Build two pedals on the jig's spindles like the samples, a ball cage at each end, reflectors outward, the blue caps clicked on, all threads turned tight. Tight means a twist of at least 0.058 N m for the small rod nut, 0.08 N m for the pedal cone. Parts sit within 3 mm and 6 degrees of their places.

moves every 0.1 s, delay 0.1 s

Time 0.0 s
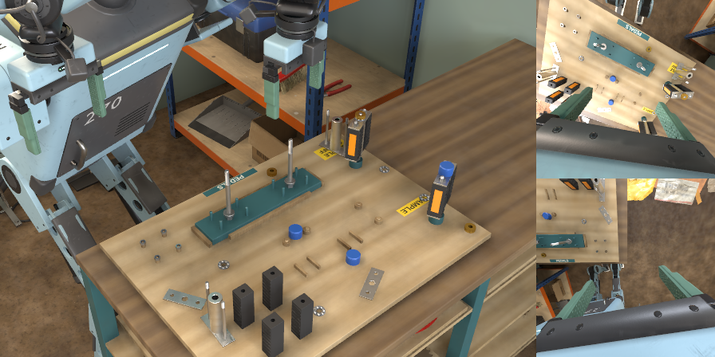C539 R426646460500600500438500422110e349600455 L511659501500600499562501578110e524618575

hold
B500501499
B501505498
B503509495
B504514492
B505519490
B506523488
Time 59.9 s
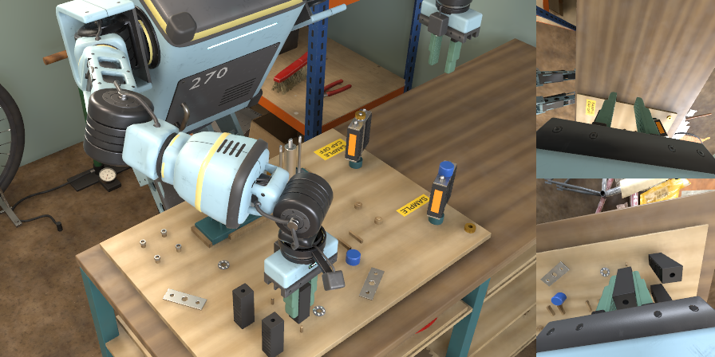C539 R511710433501600500429501429025e443648465 L587676557499600499563500422032e600633632

R473470548501464500500e456477499
R471472552501462501500
R471471553500461501500
R472473552501461501500
R471472553501460500500e470489505
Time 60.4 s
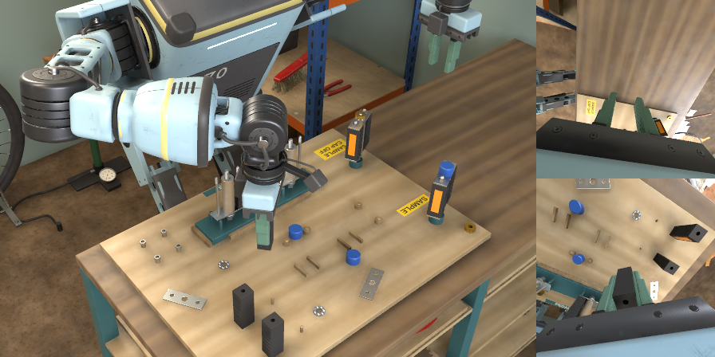C539 R497694459501600500489500401025e421637465 L587676557499600499563500422032e600633632

R472473551501461500500e474489506
R473474550501463501500e479490506
R477480544501467501500e485492505
R481488536501473500500
R487498523501482500500
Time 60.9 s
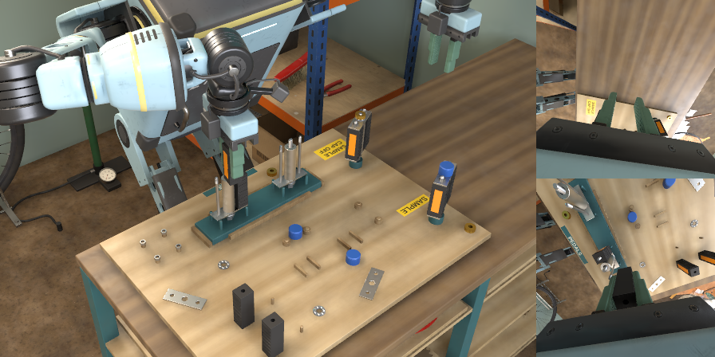C539 R483682484501600500552500415025e408632468 L587676557499600499563500422032e600634632

R493504512500491501500
R498504505500496501500
R500502502
hold
hold
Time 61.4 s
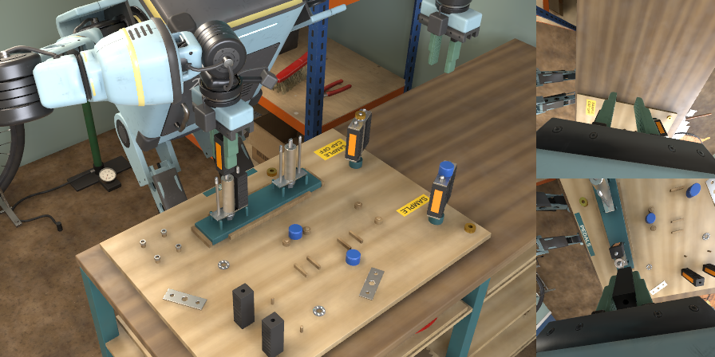C539 R480683489500600501563500422025e406633468 L587676557499600499563500422032e600634632

R495501500
R492502500
R490503500
R491504500
R495505500
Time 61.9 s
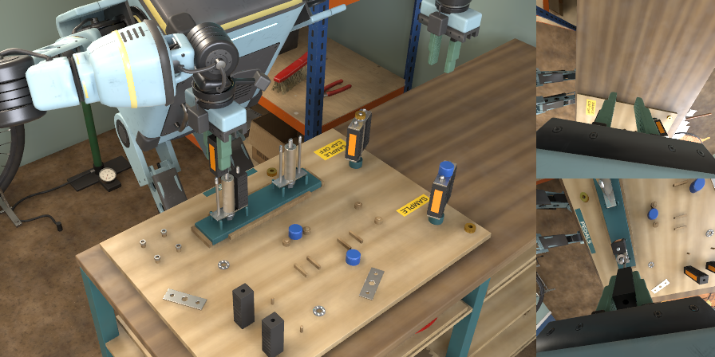C539 R477684489500600501563500422025e404634468 L587676557500600499563500422032e600633632

R499507500
R500509500
R500509500
hold
R500502500
